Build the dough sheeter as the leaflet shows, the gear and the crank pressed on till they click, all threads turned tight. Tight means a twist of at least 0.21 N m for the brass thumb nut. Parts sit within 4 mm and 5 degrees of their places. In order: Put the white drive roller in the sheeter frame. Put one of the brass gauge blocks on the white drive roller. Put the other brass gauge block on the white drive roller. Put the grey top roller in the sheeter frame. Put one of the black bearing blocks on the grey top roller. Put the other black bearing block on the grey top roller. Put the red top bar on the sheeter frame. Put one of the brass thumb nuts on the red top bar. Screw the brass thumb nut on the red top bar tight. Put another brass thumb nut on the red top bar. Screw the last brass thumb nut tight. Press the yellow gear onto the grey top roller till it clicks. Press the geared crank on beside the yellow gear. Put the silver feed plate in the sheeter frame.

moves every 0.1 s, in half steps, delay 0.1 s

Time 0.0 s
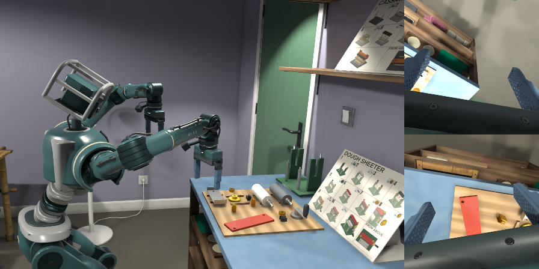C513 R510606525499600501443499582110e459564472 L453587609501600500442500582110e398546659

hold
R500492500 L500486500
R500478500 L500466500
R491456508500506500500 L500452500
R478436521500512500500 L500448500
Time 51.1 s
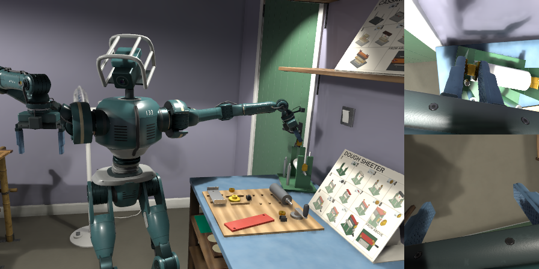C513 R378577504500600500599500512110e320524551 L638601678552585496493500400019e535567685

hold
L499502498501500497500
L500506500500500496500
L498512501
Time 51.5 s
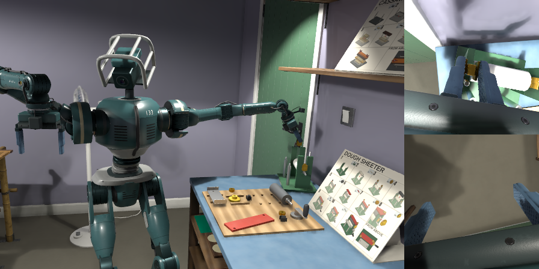C513 R378577504500600500599500512110e320524551 L638602678554584496493500400019e535567686

L500520500
L500534500
L500548500
L500556500e494514506
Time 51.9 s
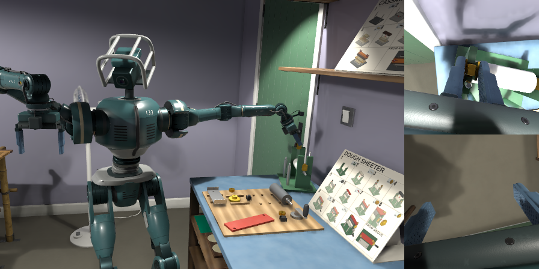C513 R378577504500600501599500512110e320524551 L638609678554584496493500400019e534568687

Re499502498 L500558500e496516505
L497552499e497514502
L497542499
L498528501
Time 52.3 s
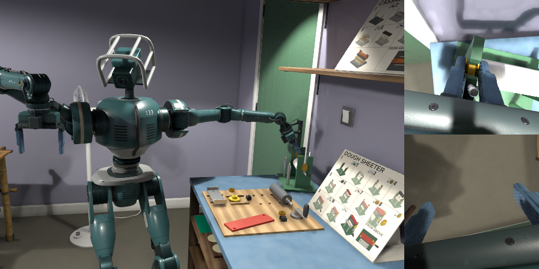C513 R378577504500600500599500512110e320524551 L638620678554584496493500400019e533571687

L498514501500500500500
hold
hold
hold
L498498501500500500510
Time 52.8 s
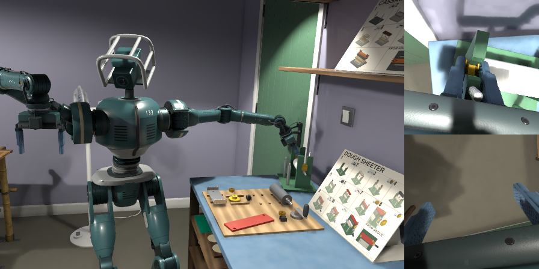C513 R378577504500600501599500512110e320524550 L638622678554584496493500400019e533571687

L498498501500500500508
hold
hold
L496492498
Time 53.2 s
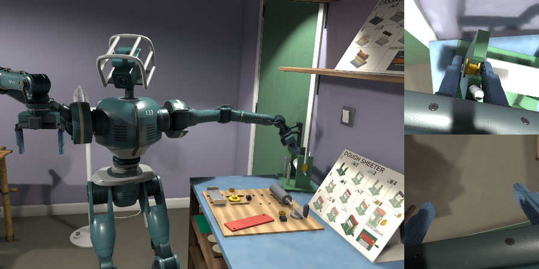C513 R378577504500600501599500512110e320524550 L638622678554584496493500400027e533571687

L486478500
L471456502
L454430503
L440414496501504502500
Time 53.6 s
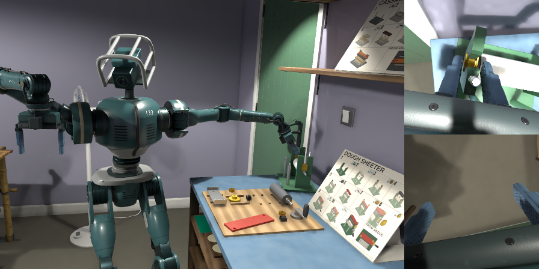C513 R378577504500600500599500512110e320524550 L634615678554584496493500400027e528568692

L432412487505510504500e455484534
L432428468507518507540e468488523
L435454447509526511540e478488514
L445482430510534512540e497486502
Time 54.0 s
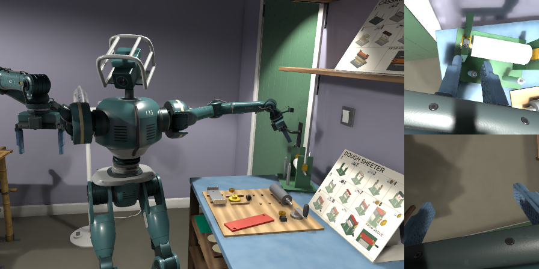C513 R378577504500600500599500512110e320524550 L620598673552586494484503401032e520565698

L457508426511536514500e510496493
L469524422511536514500
L474536424511536514500
L479540423511538514500
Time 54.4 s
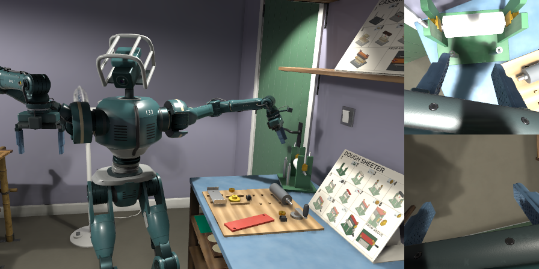C513 R378577504500600500599500512110e320524550 L612600658541591490459509409067e523564695

L480542425511536514500
L481542427511536514500
L481542427511536514500
L481542427511536514500
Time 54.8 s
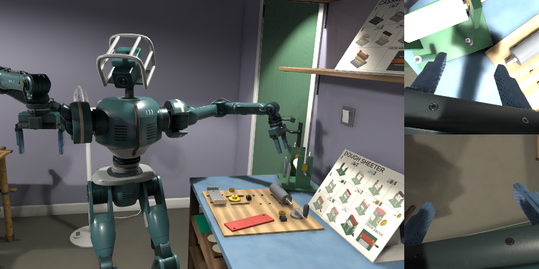C513 R378577504500600500599500512110e320524550 L608609642529595488435510424067e531564689

L481542427511536514500
L482542428511536514500
L482542428511536514500
L482542428511536514500
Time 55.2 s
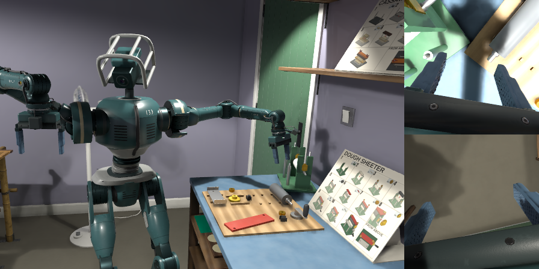C513 R378577504500600500599500512110e320524550 L604618626516598491417509445067e540565680

L482542428510534512500
L480542429510534512500
L482540431510534512500
L486540445509528511500
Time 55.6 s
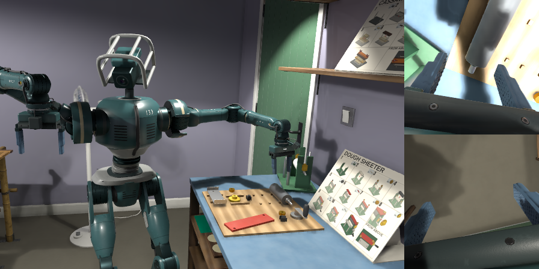C513 R378577504500600500599500512110e320524550 L600627611505600496405503469067e548568667

L493540467506516506500
L497530488501506502500
L501514497500502500500
hold
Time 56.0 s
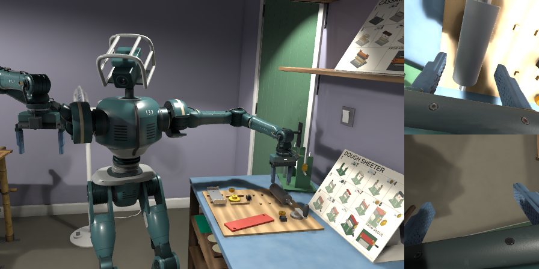C513 R378577504500600500599500512110e320524550 L599634605501600499402500479067e550570662

hold
hold
L500512500
L499526498
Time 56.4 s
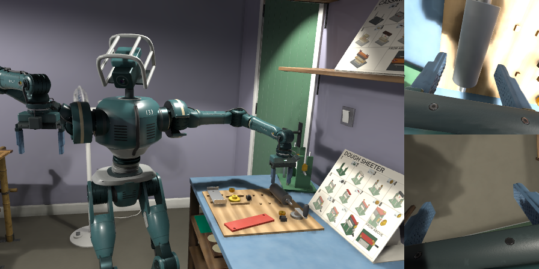C513 R378577504500600500599500512110e320524550 L599634605501600500402501479067e550570662

L499544498
L499556498
L501556497
L500548500500498500500
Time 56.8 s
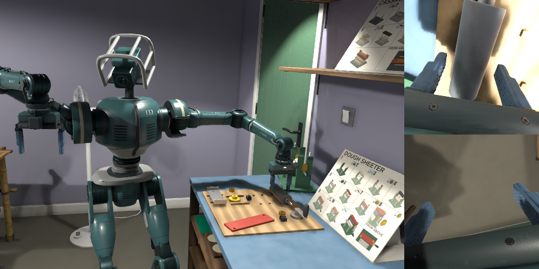C513 R378577504500600500599500512110e320524550 L599645605501600500402501479067e551571660

L500532500
L500520500
hold
hold
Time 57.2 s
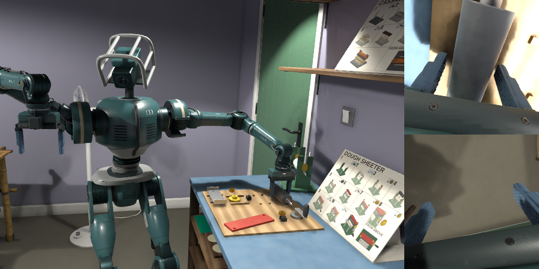C513 R378577504500600500599500512110e320524550 L599650604501600500402501478067e551572658

hold
L500500500500500500469
hold
hold
hold
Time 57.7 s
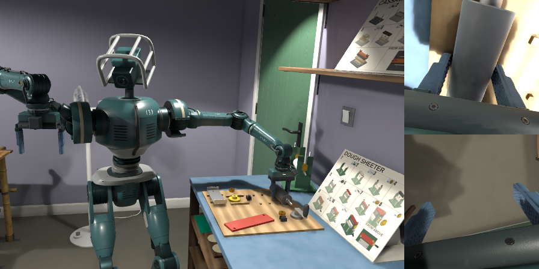C513 R378577504500600500599500512110e320524550 L599650605501600500402501478050e551572658

hold
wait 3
L498482501
L499460503
L507426507499502498500
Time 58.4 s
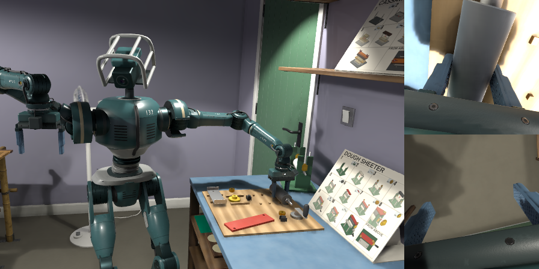C513 R378577504500600501599500512110e320524550 L599648605500600500402500479049e551572660

L515400516500504496500
L527392535500506493500
L538398552501508490500
L545406562500508488500
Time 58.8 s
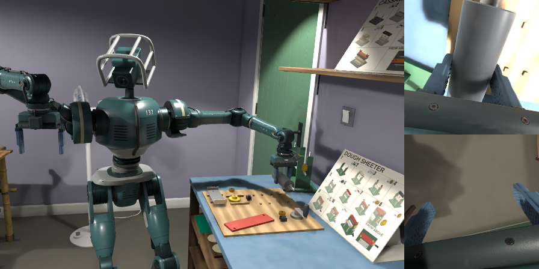C513 R378577504500600501599500512110e320524550 L603629610504600500402504482049e548568665

L547410565500508488500
L547414565500510488500e490498521
L550414566500510486500e494500516
L553418571500510486500e497500509
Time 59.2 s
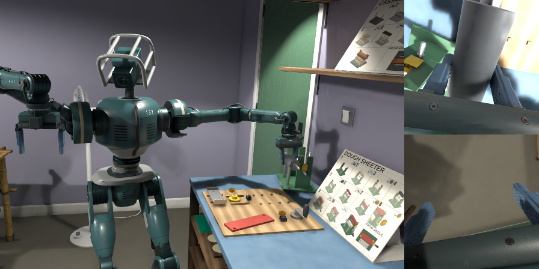C513 R378577504500600501599500512110e320525551 L612611624512599499401512489049e546567670

L553424575500512486500e499498503
L556432578502512484500
L560436582504512483500
L563444583502512482500
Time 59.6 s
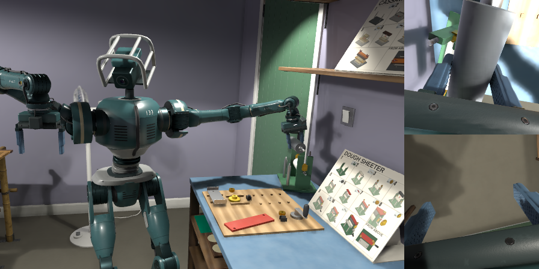C513 R378577504500600500599500512110e320524550 L624596640522597498403522497049e546567669

L563458583502512482500
L551506567503510486500
L535550547503508491500
L519562526503504493500
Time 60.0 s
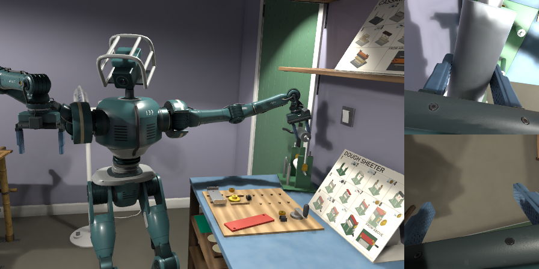C513 R378577504500600500599500512110e320524550 L635593656531595497405532505049e547566668

L505548508
L498524497
hold
hold
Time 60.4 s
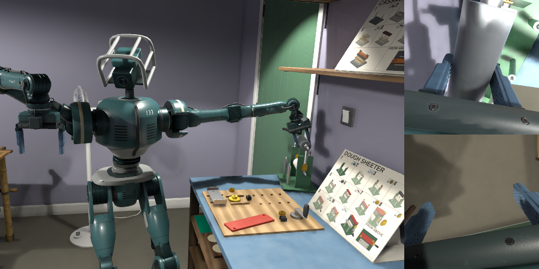C513 R378577504500600500599500512110e320524550 L636602658534594497406534507049e545566671

hold
L500500500
L499504498
L499510498
L497514499
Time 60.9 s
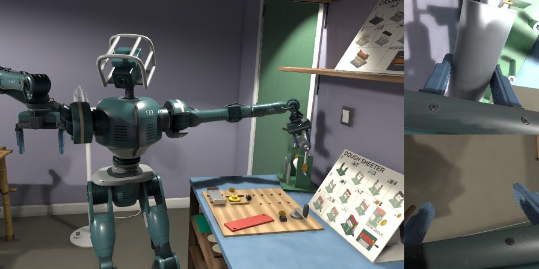C513 R378577504500600500599500512110e320524550 L637603658534594497406534507049e545566671

L497516499497500499500
L496518498
L498518497
L498516497
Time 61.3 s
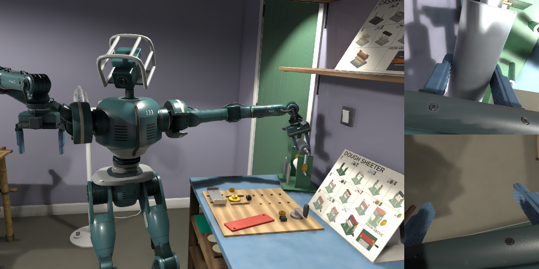C513 R378577504500600500599500512110e320524550 L636608658534594496406534506049e544566673

L497516499
L497518499
L497524499
L499530498
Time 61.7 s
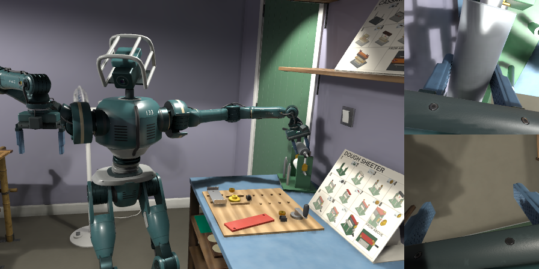C513 R378577504500600500599500512110e320524550 L636612657534594496406534506049e544566674

L497536499
L497538499
L497526499
L499510498
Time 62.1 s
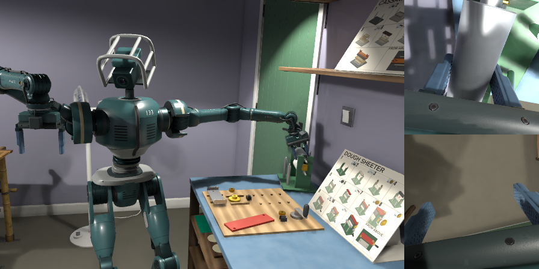C513 R378577504500600500599500512110e320524550 L636620657534594497406534506049e544567674

hold
hold
hold
L499502498498500501510
hold
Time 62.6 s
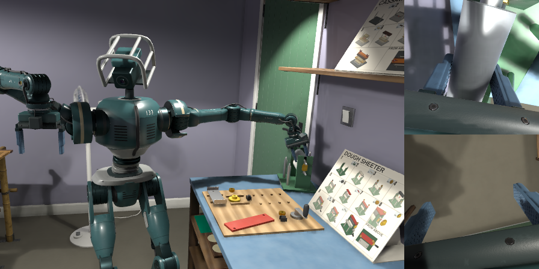C513 R378577504500600500599500512110e320524550 L636621657534594497406534506049e544567674

hold
hold
L497494502
L492480503e497504509
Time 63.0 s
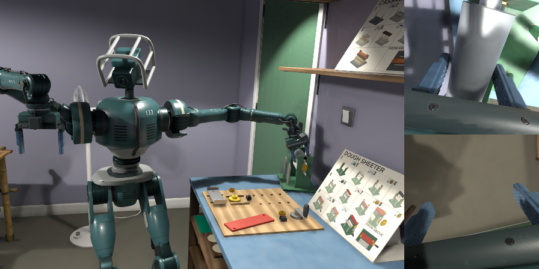C513 R378577504500600500599500512110e320524550 L636621657534594496406534506059e544567674

Re502496503 L485456503e489504516
L477430501
L463416491500494500500
L452414469496486500500
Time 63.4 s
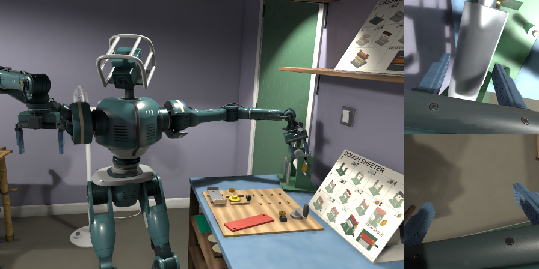C513 R378577504500600500599500512110e320524551 L632610657534594496406534505059e540566679

L448434445493476500500
L451470427489468502500
L456502414488464503476
L460522409487462501500
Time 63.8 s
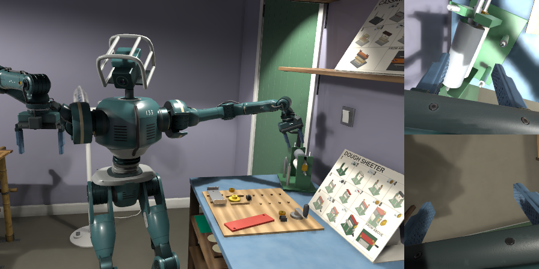C513 R378577504500600500599500512110e320524551 L622599645534594497407533486058e539565681

L465530409487462501500
L465532409487462501500
L465532409488462503500
L465532409487462501500
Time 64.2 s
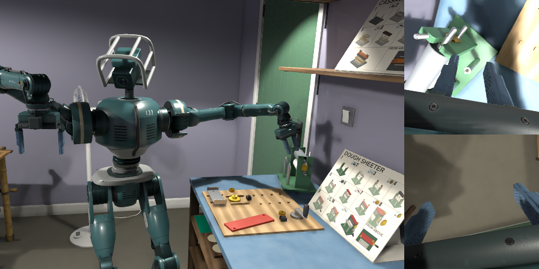C513 R378577504500600500599500512110e320524551 L614605626534594498415530458035e542566676

L466532410487462501500
L465534413487462501500
L466532410487462501500
L466532410487462501500
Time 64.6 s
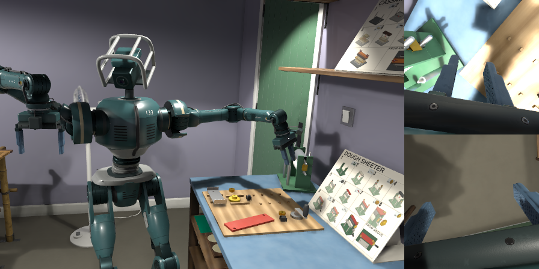C513 R378577504500600500599500512110e320524551 L607612607534594499429525434035e547567668

L466532410487462501500
L466532410488460500500
L466532410488460500500e523512433
L466532410487462501500e521510429
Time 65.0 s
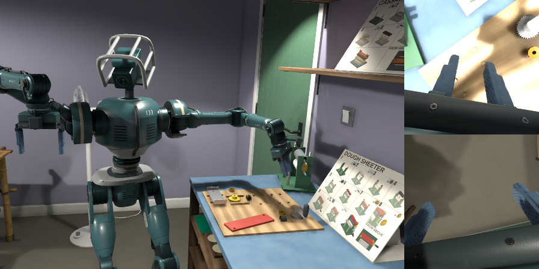C513 R378577504500600500599500512110e320524551 L600619588534594501451518415035e552571654

L466530410487462501500e515512428
L467530412487462501500e514514422
L466532410487462501500e508516421
L466530410487462501500
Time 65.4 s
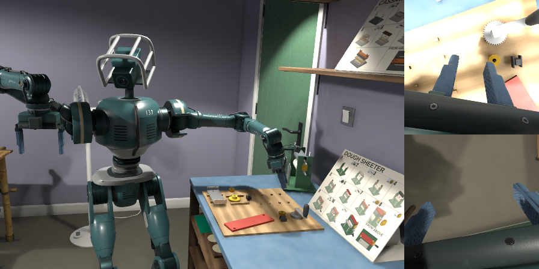C513 R378577504500600500599500512110e320524551 L593625569533595501477509403035e555574638

L466532415489464502500
L472536423489466502500
L482536443491476501500
L497534469494488499500
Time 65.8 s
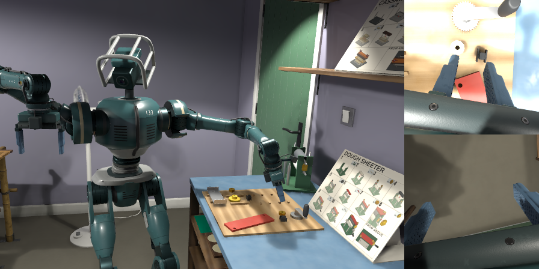C513 R378577504500600500599500512110e320524551 L587632551531595502502501400035e554578623

L505524492
L504512500
hold
hold
